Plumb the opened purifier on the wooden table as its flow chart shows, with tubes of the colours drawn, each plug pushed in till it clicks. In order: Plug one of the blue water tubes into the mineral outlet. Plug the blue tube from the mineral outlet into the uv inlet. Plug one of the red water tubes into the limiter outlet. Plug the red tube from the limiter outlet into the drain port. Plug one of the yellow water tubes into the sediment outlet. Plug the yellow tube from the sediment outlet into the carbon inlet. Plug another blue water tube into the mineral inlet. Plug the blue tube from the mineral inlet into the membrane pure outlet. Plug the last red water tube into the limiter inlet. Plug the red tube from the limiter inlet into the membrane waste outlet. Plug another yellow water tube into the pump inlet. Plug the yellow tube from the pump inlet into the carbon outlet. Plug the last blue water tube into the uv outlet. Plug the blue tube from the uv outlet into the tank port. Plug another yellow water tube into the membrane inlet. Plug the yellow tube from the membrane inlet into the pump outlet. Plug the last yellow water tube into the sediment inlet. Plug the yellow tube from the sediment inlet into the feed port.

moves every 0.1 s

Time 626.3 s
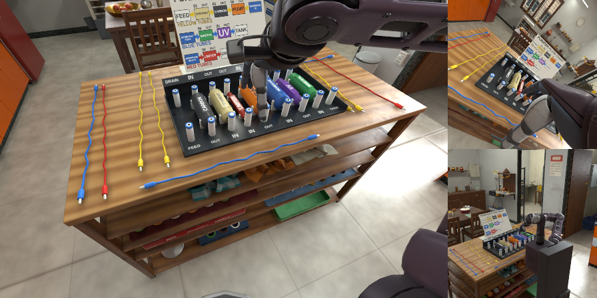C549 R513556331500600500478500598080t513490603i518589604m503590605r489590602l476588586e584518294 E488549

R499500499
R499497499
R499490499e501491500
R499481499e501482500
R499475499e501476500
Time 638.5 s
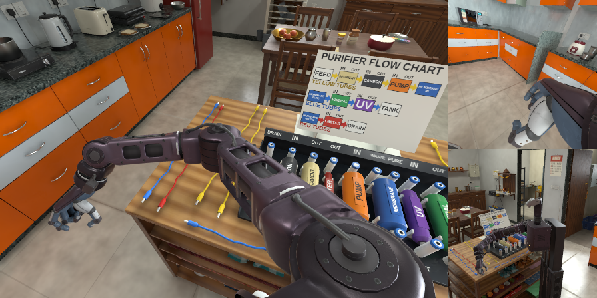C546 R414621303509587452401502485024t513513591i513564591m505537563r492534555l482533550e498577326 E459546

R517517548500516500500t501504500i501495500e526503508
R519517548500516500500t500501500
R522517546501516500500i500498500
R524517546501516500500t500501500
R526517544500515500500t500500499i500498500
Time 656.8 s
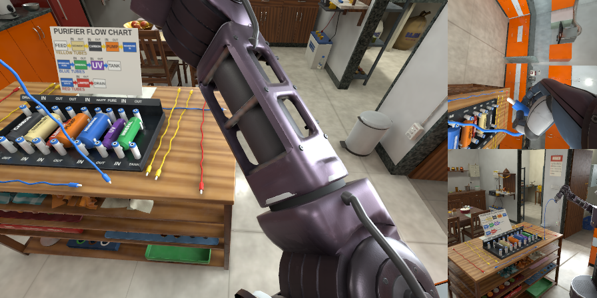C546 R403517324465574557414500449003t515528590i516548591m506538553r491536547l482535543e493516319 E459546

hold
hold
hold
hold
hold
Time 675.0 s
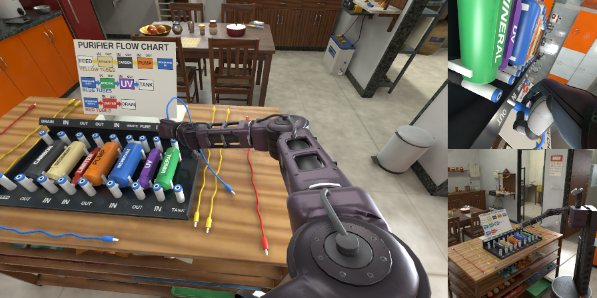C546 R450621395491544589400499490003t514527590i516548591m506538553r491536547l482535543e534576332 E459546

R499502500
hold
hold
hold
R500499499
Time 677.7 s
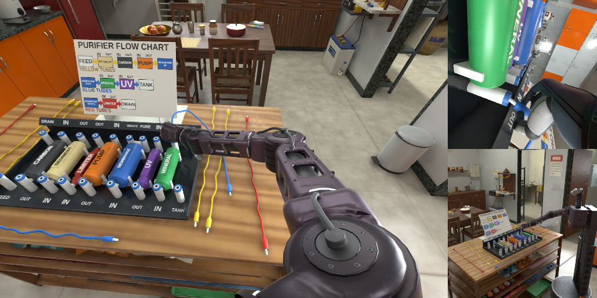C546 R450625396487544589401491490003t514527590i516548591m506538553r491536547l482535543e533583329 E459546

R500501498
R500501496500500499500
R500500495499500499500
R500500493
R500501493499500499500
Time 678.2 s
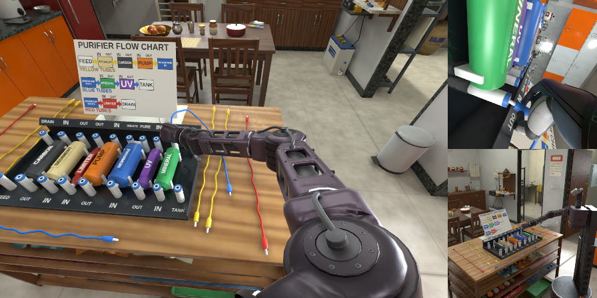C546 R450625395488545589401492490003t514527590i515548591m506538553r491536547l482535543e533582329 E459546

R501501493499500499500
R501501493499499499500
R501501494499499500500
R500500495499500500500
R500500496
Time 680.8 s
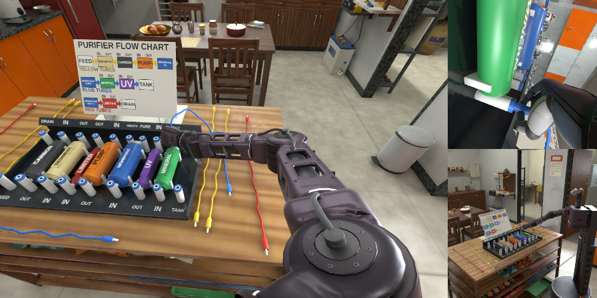C546 R451628393488547588401492490003t513527590i515548592m506538553r491536547l482535543e534583328 E459546

Rt500499500i500501500
Rt499497500i499503500
Rt499495501i499505500
Rt500491500i499511499m500499504r500500503l500499503
Rt501493500m500500505r500499503
Rt501497499i499506499m500500505r500498506l501498505
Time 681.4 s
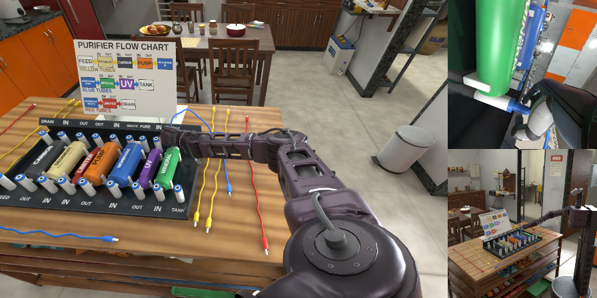C546 R451628393488546588401492490017t513519591i514559591m506537556r491535549l481534545e534583329 E459546

Rt501501500i500501500m500500505r500499503l501499503
Rm500499504r500500503
R500500498m500499504r500500502l500500501
R500498495i500499500l500500501
R501496491r500500502l500500501
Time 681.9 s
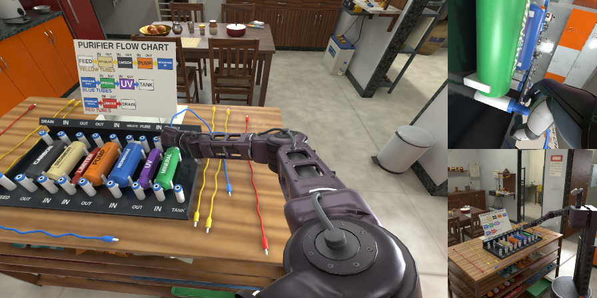C546 R451628392488546588401492490016t514519591i514560591m506536562r491534554l482533548e534583329 E459546

R502493485l500500501
R502491479r500500501l500500502
R502486476498499500500
R502480476496498501500
R502469479493497503500
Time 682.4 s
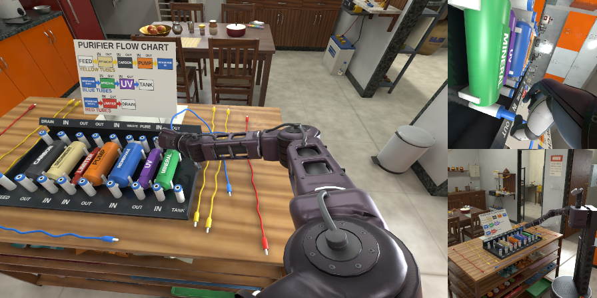C546 R452622382486549586401491489015t514520591i514559591m506536562r491534555l482533550e541579329 E459546

R502461481490496504500e518467506
R502456482487495505500e517462506
R502457484487495505500
R502466488490496504500
R501477492493497502500
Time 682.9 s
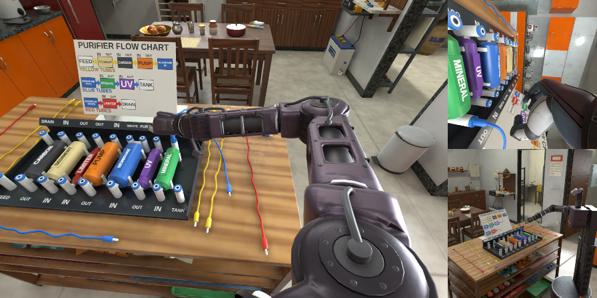C546 R453602374476563574403481485015t514520591i514559591m506536562r491534555l482533550e549563332 E459546

R500488496496498501500
R499496498
hold
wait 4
R499500500
hold
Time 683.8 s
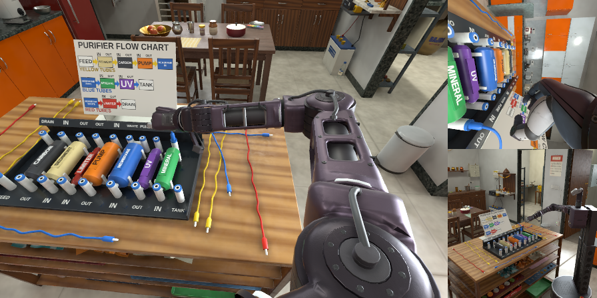C546 R453600373474565572403480484015t514520591i514559591m506536562r491534555l482533550e549561332 E459546

hold
hold
hold
Re502510498
Re504517496
Re502519496
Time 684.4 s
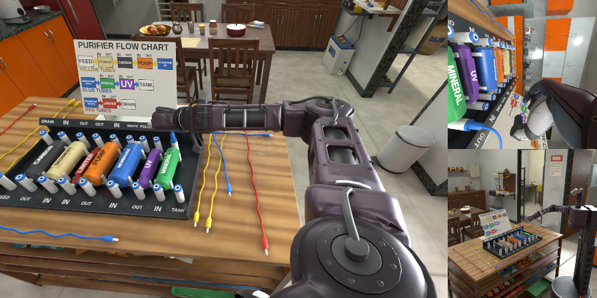C546 R453600373474565572403480484015t514520591i514559591m506536562r491534555l482533550e550564331 E459546

Re501518496
Re501519495
Re502520494
Re500520494
Re499520494
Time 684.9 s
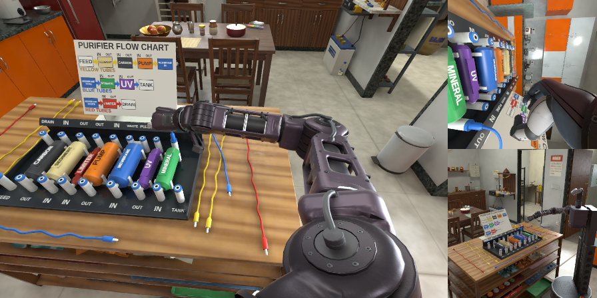C546 R453600373474565571403480483015t514520591i514559591m506536562r491534555l482533550e550574329 E459546

hold
hold
hold
R500499497498500500500
R501499497496499501500
R502499496492497502500
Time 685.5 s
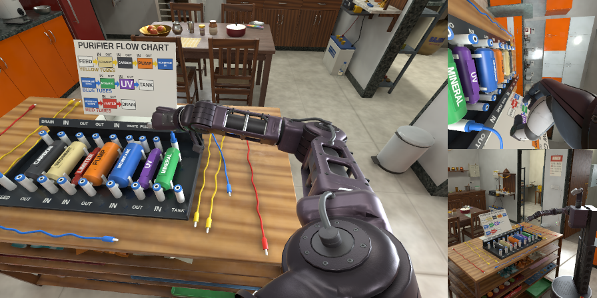C546 R453600373474567570404479484015t514520591i514559591m506536562r491534555l482533550e550576328 E459546

R503499494489496502500
R505498492485496502500
R507499491483495501500
R510498491482495501500
R511497491481495500500
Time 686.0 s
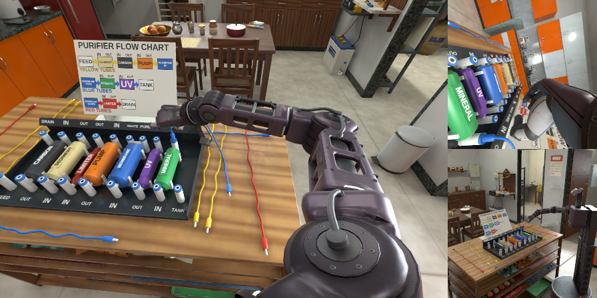C546 R456600369467582547406472483015t514520591i514559591m506536562r491534555l482533550e553570328 E459546

R513498491481495499500
R515498490481495498500
R518499490481496497500
R521499490481497495500
R523499491482497494500
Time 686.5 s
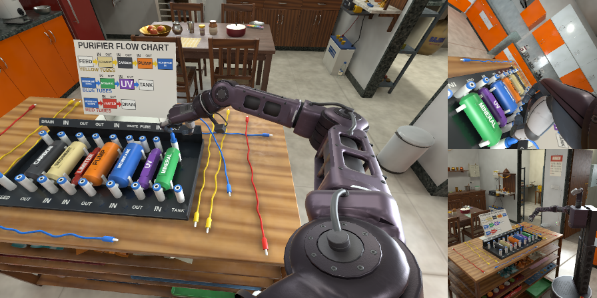C546 R465600363469594515405471486015t514520591i514559591m506536562r491534555l482533550e556568328 E459546

R525499491482497494500
R527499492483497492500
R530500493483497491500
R532503494484498490500
R535508494484499489500
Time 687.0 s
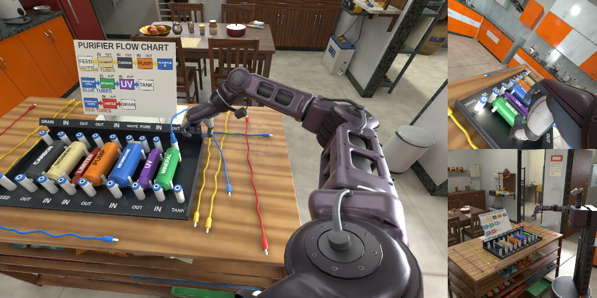C546 R480600359482597484403480489015t514520591i514559591m506536562r491534555l482533550e559565327 E459546

R536517496486499488500
R535526497488499488500
R531537498490499488500
R526543498492500490500e497508500
R519547498494500493500
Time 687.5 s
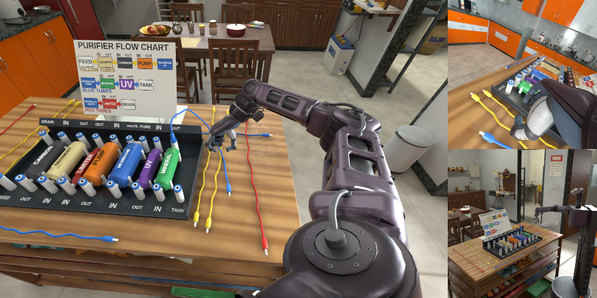C546 R498616357501593464401497490015t514520591i514559591m506536562r491534555l482533550e560567326 E459546

R513547499497500495500
R507544499499500497500
R503538499500500498500
R501531499
R500523499
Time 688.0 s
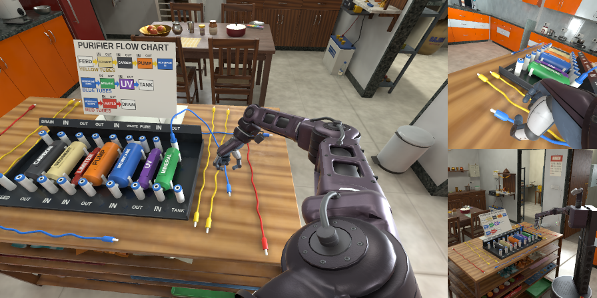C546 R502637357505592460400502490015t514520591i514559591m506536562r491534555l482533550e555576326 E459546

R499516499
R499510499
hold
hold
R499499499
hold
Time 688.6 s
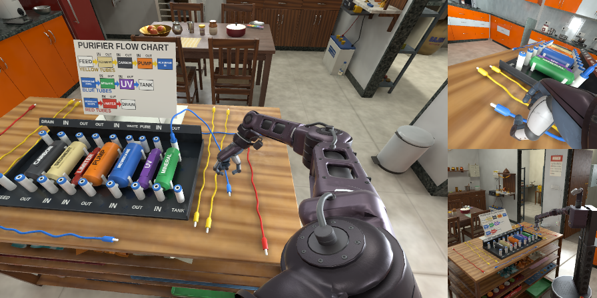C546 R502642357506592461400502490015t514520591i514559591m506536562r491534555l482533550e553578326 E459546

R500500498
R502504494498500502500
R505509489495500504500
R507515485492500505500
R507517483491500505500
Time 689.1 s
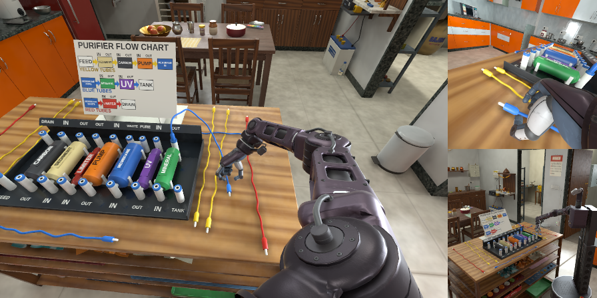C546 R504647352501588453401496490015t514520591i514559591m506536562r491534555l482533550e553581324 E459546

R503517485494500503500
R499514489497500501500
R496510493
R496506496
hold
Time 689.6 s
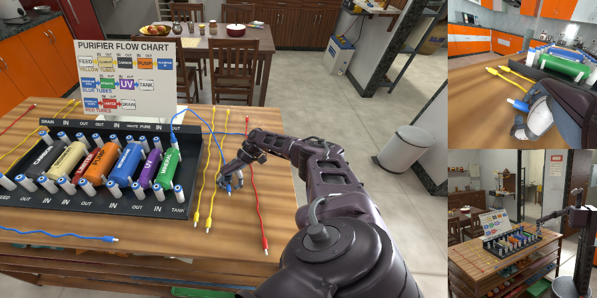C546 R504652349499586449401493491015t514520591i514559591m506536561r491534555l482533550e552586323 E459546

hold
Rt500505500i500495500
hold
hold
Rt500502500i500501500
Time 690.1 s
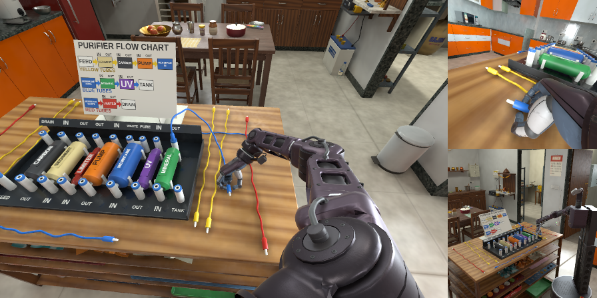C546 R504652349499586450401493491009t514524591i514555592m506536561r491534555l482533550e552586323 E459546

Rt500501500i500501500
Rt500502500
Rt500502500
Rt500503500
hold
Rt500502500
hold
Rt500501500
Rt500499499i500497499
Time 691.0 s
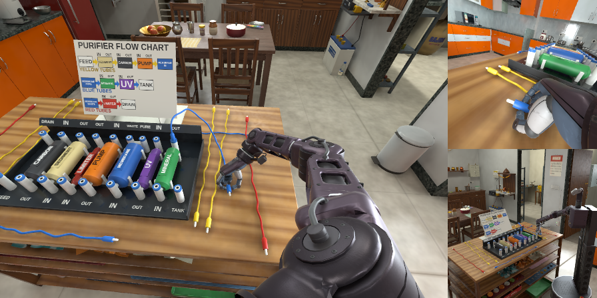C546 R504652349499586450401493491005t514528591i514557592m506536561r491534555l482533550e552586323 E459546

Rt501505496i502491496m500501499r500500499l501500498
Rt502512492i503485492m500500498r500500497
Rt503517490i504482490m500500497
Rt502517491m500500497l501500498
R500497499r500500498l501500498
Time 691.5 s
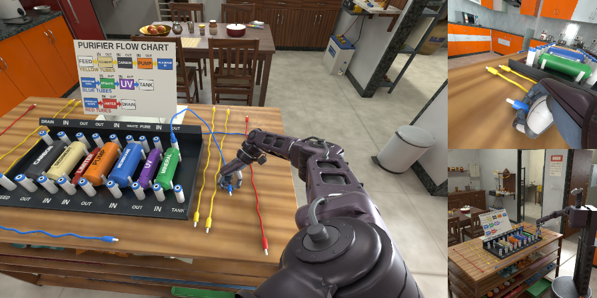C546 R504652348499586450401493491001t515530589i515551590m506536558r492534553l482533548e552586323 E459546

R499493498t502517490i503484491m500500497r500500498
R499486499r500500498l500500498e508489501
R500480499m500500497r500500498l500500498e510486502
R500479499e510487501
R500483499500500501500m500501498r500501498l500500498
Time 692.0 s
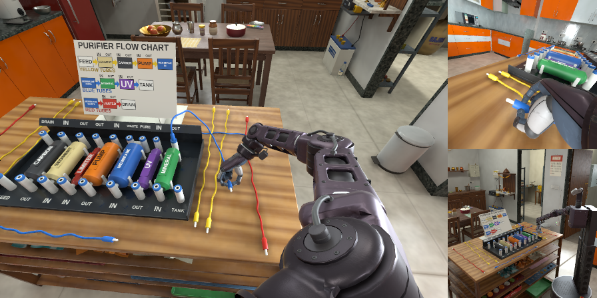C546 R504646348499586450401493491001t515531589i516552590m506537554r492534550l482533545e556581323 E459546

R500490499
R499496499
R499499499
Rr500501499l500501499
hold
hold
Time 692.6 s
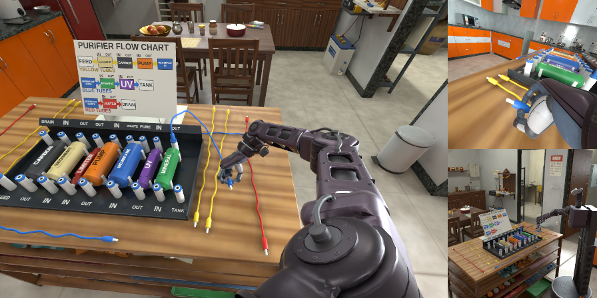C546 R504643348498586450401492491001t515531589i516552590m506537553r492536548l482534543e557580323 E459546

R498495500501500501500
R497490501503500503500
R495483503507501506500
R494478504510502508500
R492474505512503510500
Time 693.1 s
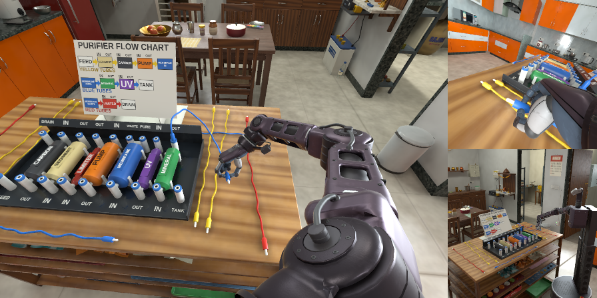C546 R501636351489591459402484491001t515531589i516552590m506537553r492536548l482534543e561576323 E459546

R491473504514503511500
R490474505516503511500
R489475505516503510500
R487477506517503508500
R485479507517503507500
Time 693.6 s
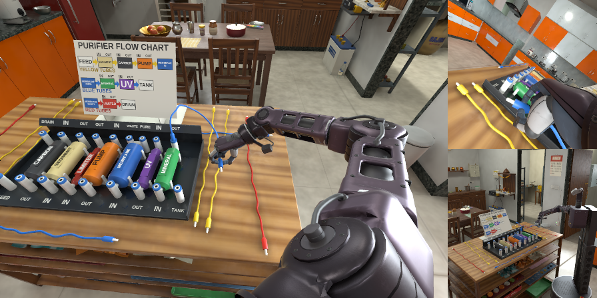C546 R495623355472595488405471489001t515531589i516552590m506537553r492536548l482534543e570568319 E459546

R483481507517504506500
R482483507518504506500
R481485507519504504500
R480487507518504503500
R479487507518504502500
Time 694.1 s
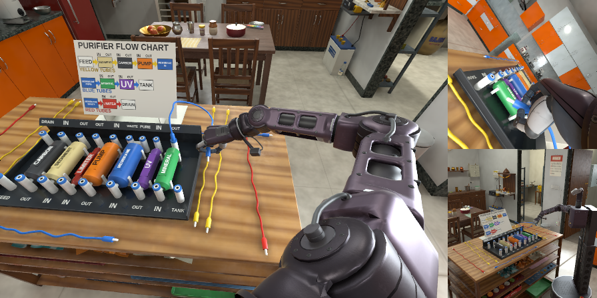C546 R485615360465591520407467486001t515531589i516552590m506537553r492536548l482534543e573565318 E459546

R479489507519505501500
R478490508519505500500
R478492507518505499500
R477494506518504498500
R478495506518504497500
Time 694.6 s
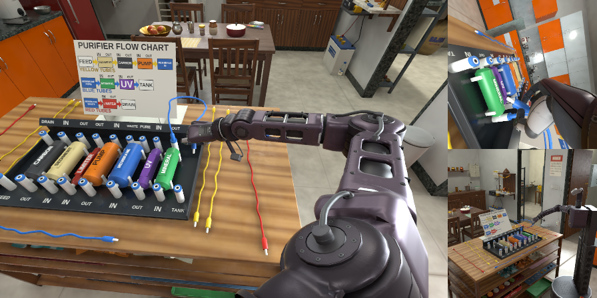C546 R474611365469580551405474484001t515531589i516552590m506537553r492536548l482534543e569566321 E459546

R478496506518505496500
R478496508518506495500
R478497509517507494500
R477498509517506493500
R473499510515505493500
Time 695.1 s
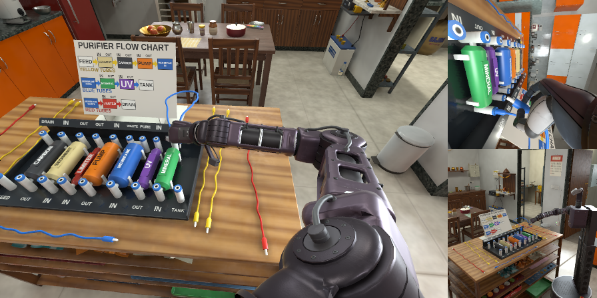C546 R463609371482563575402488487001t515531589i516552590m506537553r492536548l482534543e559578323 E459546

R469501513511504495500
R464503516507503497500
R459506518504502498500
R458508522
R460511525
